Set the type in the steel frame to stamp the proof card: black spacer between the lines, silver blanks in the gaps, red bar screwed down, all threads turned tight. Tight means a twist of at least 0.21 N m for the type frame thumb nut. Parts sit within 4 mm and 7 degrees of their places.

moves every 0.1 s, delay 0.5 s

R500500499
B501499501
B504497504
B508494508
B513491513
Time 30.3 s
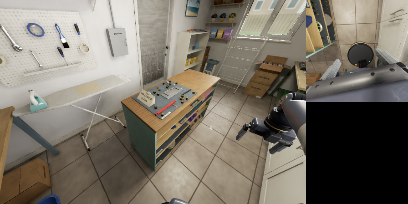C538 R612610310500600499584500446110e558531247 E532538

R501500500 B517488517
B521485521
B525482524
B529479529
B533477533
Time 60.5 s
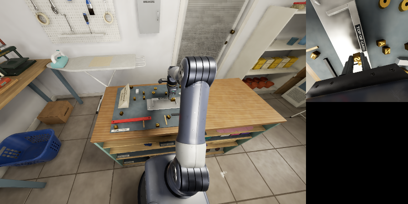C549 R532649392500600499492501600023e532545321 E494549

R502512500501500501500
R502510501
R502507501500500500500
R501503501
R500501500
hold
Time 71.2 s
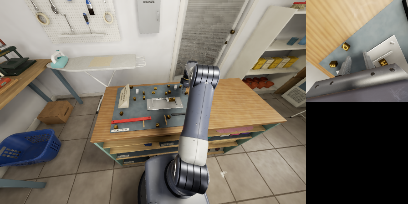C549 R565649410499600499465499406038e547559333 E494549

R505503501500516499500
R502504500
R501504499
hold
hold
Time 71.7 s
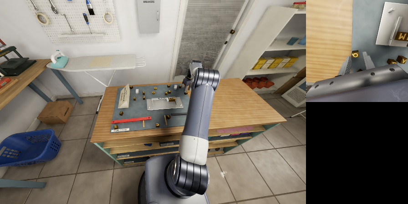C549 R573651414499600499408499460038e552565336 E494549

hold
R499505500
R499511500
R499513500500501501500
R500511499
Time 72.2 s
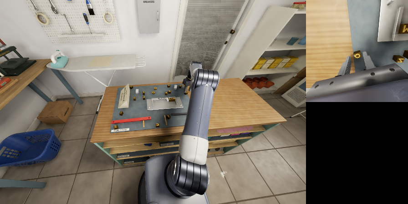C549 R574653414500600499405500469038e552566337 E494549

R501506499
hold
R500500499
R500499499500500499473
hold
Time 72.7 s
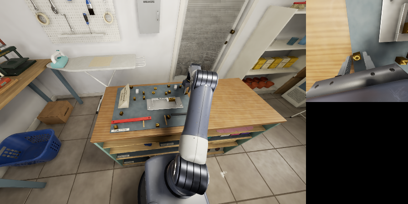C549 R573658414499600499405499470038e553568338 E494549

hold
hold
hold
hold
hold
hold
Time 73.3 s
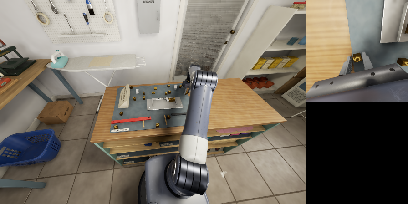C549 R573659414500600499405500470028e553569339 E494549

R499493499501498500500
R497486498501493500500
R492485496500480500500
R487489493500467500500
R483492491500458500500
R481492490500453500500
R481492490500451500500
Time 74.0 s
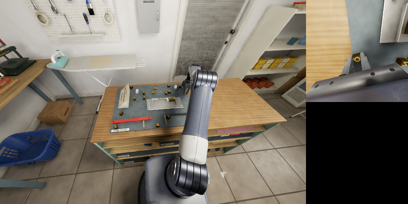C549 R573657414500600500405500467023e553568338 E494549

R481492490500451501500
R480493490500450501500
R481494490500449500500
R481494490500450500500
R481494490500450500500
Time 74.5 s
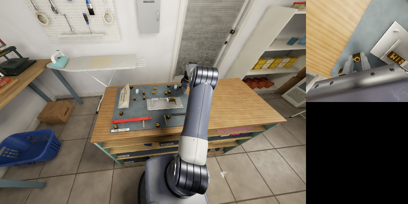C549 R565652411500600500449500414023e549561335 E494549

R481495490500451500500
R481495490500451500500
R481496490500450500500
R481496490500450500500
R481497490500451500500
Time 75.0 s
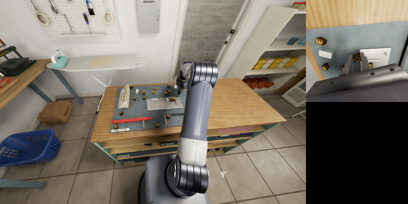C549 R554649406499600500540500408023e543555330 E494549

R482497490500451501500
R481498490500450501500
R481498490500450500500
R481498490501451500500
R481499490501450500500
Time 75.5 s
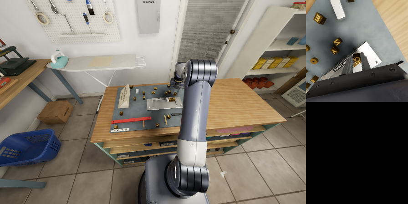C549 R544647401500600499597500477023e538550326 E494549

R481499490500451500500
R481500490500451500500
R483500491500454500500
R486500492500460500500
R489500494500471500500
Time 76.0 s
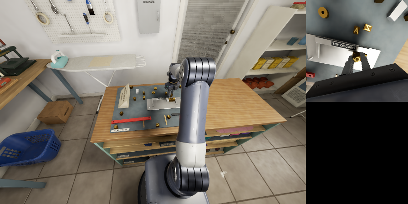C549 R534647396499600500577501564023e533547323 E494549

R493501496500482500500
R497503497500490501500
R500505498
hold
hold
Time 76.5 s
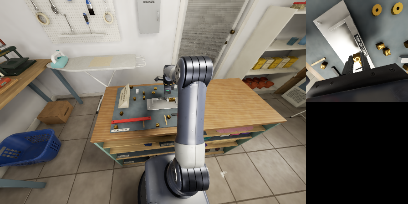C549 R524647392500600499504501600023e529545320 E494549

hold
R501505500501500499500
R502511500
R502514500
R502514501
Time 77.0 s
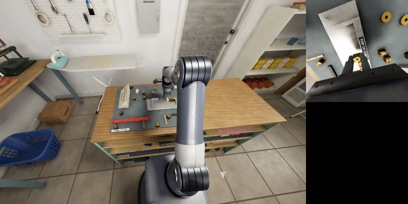C549 R523649391499600499491501600023e528545320 E494549

R501511501
R501507501
R501504501
hold
hold
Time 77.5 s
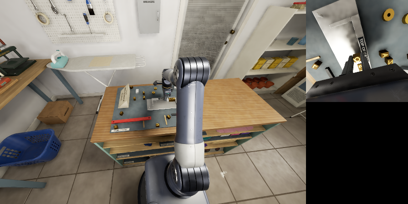C549 R524654392500600500491500600023e528546322 E494549

R500499499
hold
hold
hold
R501499499500500500510
R501499499500500500505
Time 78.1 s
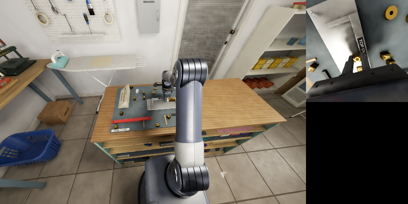C549 R524657392500600500491500600023e528548324 E494549

hold
hold
R500498500
R500493500
R500486497500498500500
R499478491500494500500
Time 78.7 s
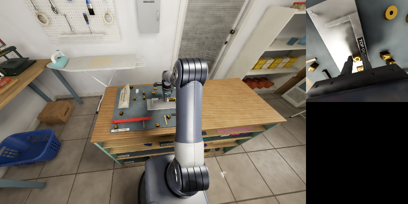C549 R524657392500600500491500600028e528548324 E494549

R495478480500485500500
R490486465500473500500
R487495453500464500510
R486499449500461500500
R486500448500461500500
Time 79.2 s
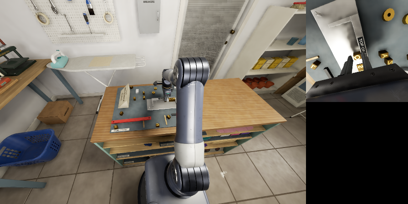C549 R524653392500600500489500599028e528547322 E494549

R486501450499461500500
R486501449499461500500
R486502449499461500500
R487503451500462500500
R488504457500466501500
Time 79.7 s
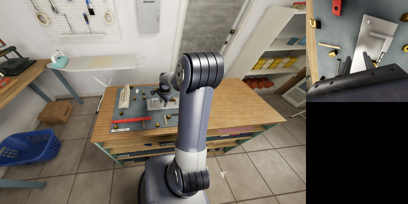C549 R517648371500600500437500577038e527536307 E494549

R490504463499472501500
R493504475499481500500
R496505485500488500500
R499506494
R500505499
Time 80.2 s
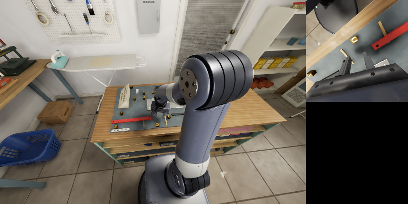C549 R509649344501600500401500516038e525529290 E494549

R501503500499500500500
hold
hold
R500499500
hold
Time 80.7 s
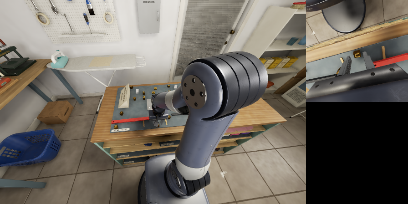C549 R506652334500600500401500490038e525528284 E494549

R500502500
R501507501500501501500
R501511501500502501500
R501512500
R500510500
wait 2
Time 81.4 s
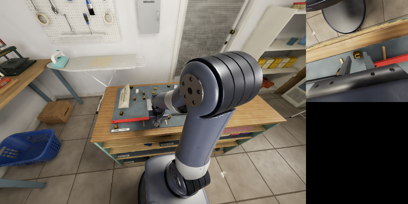C549 R506653334500600499401500490038e524528285 E494549

R501499499500500500473
hold
hold
hold
hold
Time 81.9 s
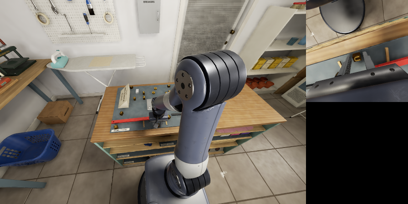C549 R506658335499600499400499492038e523529290 E494549

hold
hold
hold
R501500501
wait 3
R501494502501501500500
R502487506501504500500
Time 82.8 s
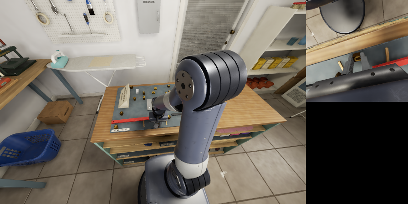C549 R506658334499600499400499492023e523529290 E494549

R505484518500515500500
R507484533499527500500
R509485544499535500500
R511487550500539499500
R512489552500542499500
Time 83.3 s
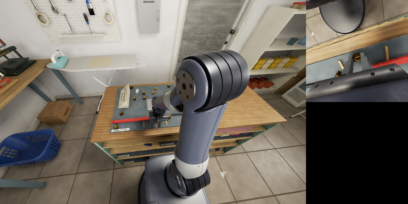C549 R507656335499600500400499493023e523529289 E494549

R511492551501541500500
R511494552501542500500
R511497552500542500500
R511499549500540500500
R510501542501534500500
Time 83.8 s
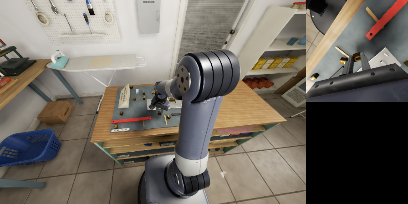C549 R511648357500600499413500549023e525531295 E494549

R507502530501525500500
R504503519500516500500
R502504508500508500500
R501504502
R501502499
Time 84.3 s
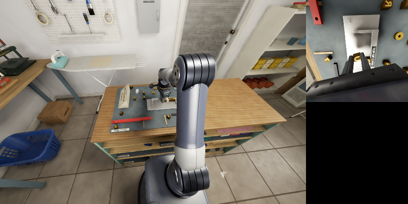C549 R517647384500600499471501596023e526540313 E494549

hold
hold
R500499499
hold
hold
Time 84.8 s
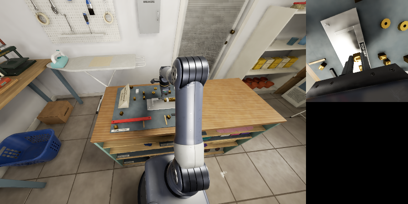C549 R519649391500600499492501600023e526545320 E494549

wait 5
R501503498
R501508498501500499500
R501511499
R501511500500500500500
R502509501
R502506502
R501503501
hold
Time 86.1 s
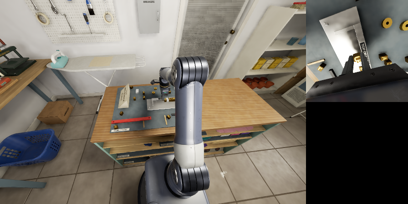C549 R519651391500600500492500600023e526545321 E494549

R500500499
hold
hold
hold
R501499499500500500510
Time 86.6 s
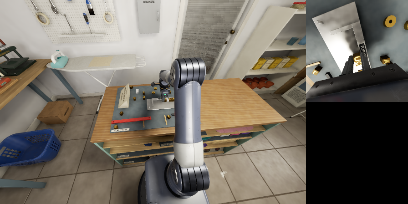C549 R519656392500600500492500600023e526548323 E494549

R501499499500500500505
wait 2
R500496499
R500490499
R492486496500501500500
R479485491500503500500
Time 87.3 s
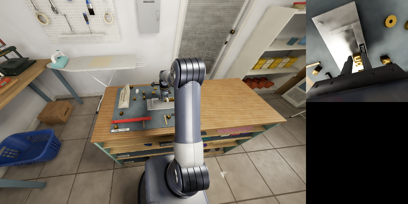C549 R519656392500600500492500600028e526548323 E494549

R466488486500504500500
R457492482500505500500
R452494480500506500510
R453495480500506501500
R452495479500506501500
R452496480500506500500
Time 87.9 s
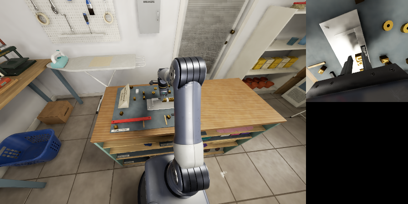C549 R515651390500600500494500600028e524545320 E494549

R452496480500506500500
R453496480500506501500
R452496480500507501500
R452498480499507501500
R451499480499506501500
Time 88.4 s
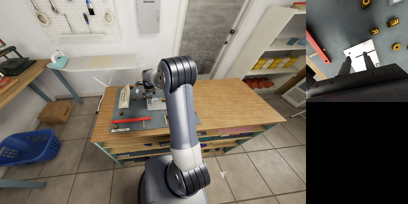C549 R490648381500600500505500600038e514542314 E494549

R453501480500506500500
R455503480500506500500
R460504482500505501500
R471507487500504501500
R485510493
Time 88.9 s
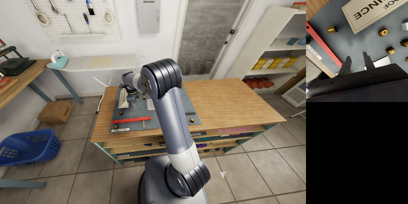C549 R463646370500600500517500599038e502543310 E494549

R496511498
R500509500
R501506500
hold
hold
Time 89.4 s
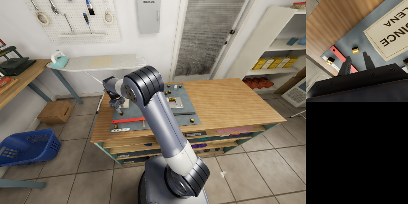C549 R440649361501600500527500596038e491548308 E494549

hold
hold
hold
hold
R502499500
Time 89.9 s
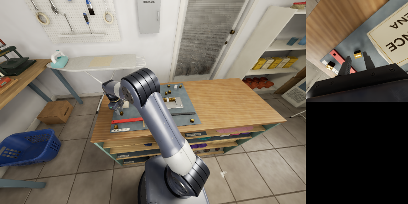C549 R439653361500600500527500596038e489550309 E494549

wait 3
R501504500500499500500
R502509500500498500500
R502512500
R501511500
hold
R501501500
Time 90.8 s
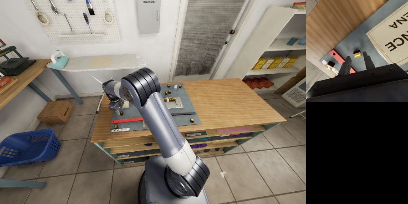C549 R439653361500600500527500596038e489550309 E494549

hold
R501499499500500500473
hold
hold
hold
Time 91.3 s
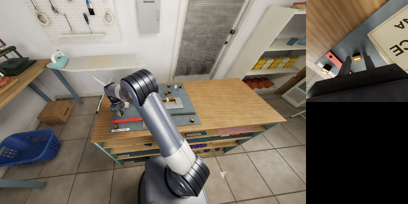C549 R439658361500600499525500597038e488552311 E494549

hold
hold
hold
hold
R501493500
R501486500
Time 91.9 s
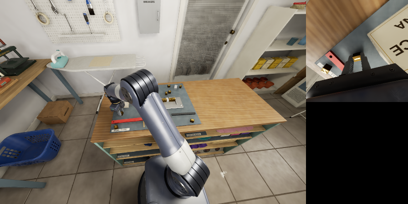C549 R439658361501600499525500597023e488552311 E494549

R504477501500499501500
R510472503
R525479509500497500500
R540490515500495499500
R548497518500494500500
R548497519501494500500
R548498518500494500500
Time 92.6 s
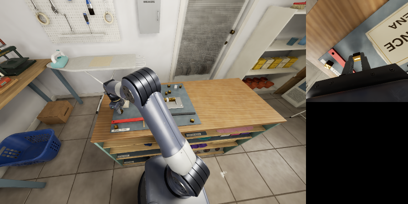C549 R440651362500600499525501597023e490550309 E494549

R550498519500494500500
R550498519500494499500
R549497519501493499500
R549498519501493500500
R549499519500494500500
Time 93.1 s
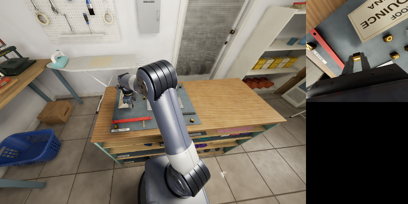C549 R462647370500600500515500599023e501544310 E494549

R549499518500494499500
R547500518500494499500
R544500517500495500500
R538500514500496500500
R528501510501497500500
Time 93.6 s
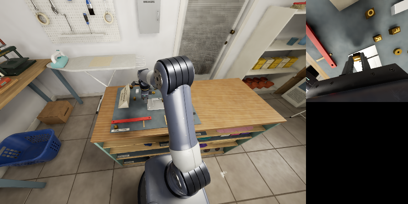C549 R488646381499600500503500600023e513542313 E494549

R517502506501498500500
R508503502
R503504500500499499500
R500503499
R500501500500500500500
